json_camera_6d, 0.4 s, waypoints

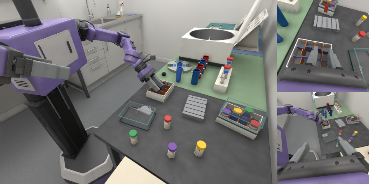R -211 -59 338, 58 5 81, 77 30 -57, 94. L 107 -28 717, 67 74 5, -54 53 -65, 34. Camera 482, -6 -79 -61
{"right": {"position": [-0.211, -0.059, 0.338], "rotation": [0.269, -0.954, -0.133, 0.770, 0.295, -0.566], "gripper": 0.094}, "left": {"position": [0.107, -0.028, 0.717], "rotation": [0.504, -0.415, -0.757, -0.539, 0.534, -0.652], "gripper": 0.034}}

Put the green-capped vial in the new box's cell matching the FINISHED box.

{"right": {"position": [-0.211, -0.060, 0.338], "rotation": [0.268, -0.954, -0.132, 0.770, 0.295, -0.566], "gripper": 0.094}, "left": {"position": [0.094, -0.049, 0.670], "rotation": [0.482, -0.383, -0.788, -0.600, 0.512, -0.615], "gripper": 0.034}}
